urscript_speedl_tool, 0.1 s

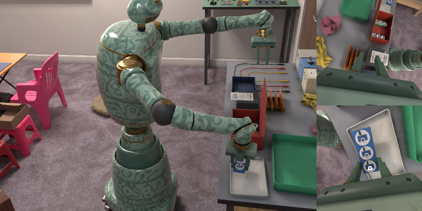R 265 962 1048, 4 99 15, 95 1 -32, 45. L 468 767 1573, -9 84 -53, -98 0 18, 33. Base. Camera 1030, -3 53 85, 100 6 0

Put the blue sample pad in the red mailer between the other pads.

speedl(in_tool([0.137, -0.047, -0.030, -0.12, 0.00, 0.69]), a=5) # right
rq_move(164) # right
speedl(in_tool([0.000, 0.000, 0.000, 0.00, 0.00, 0.00]), a=5) # left
rq_move(179) # left
set_base([0.000, 0.000, 0.00])
